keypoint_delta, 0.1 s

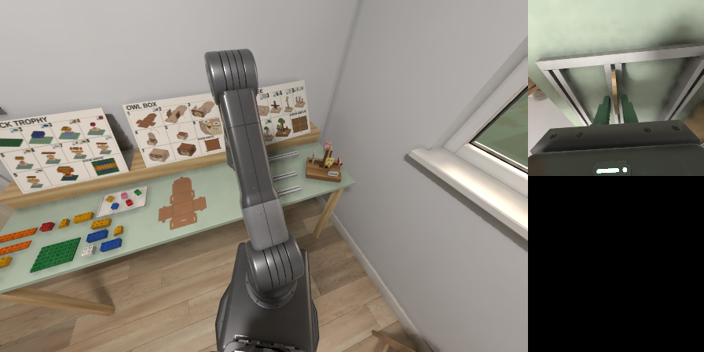R 4 665 614, 37 92 13, -33 0 94, 19. Base. Camera 711, 0 73 68, 100 0 0

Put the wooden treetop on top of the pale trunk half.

R500500500494500518506500481 B500500500
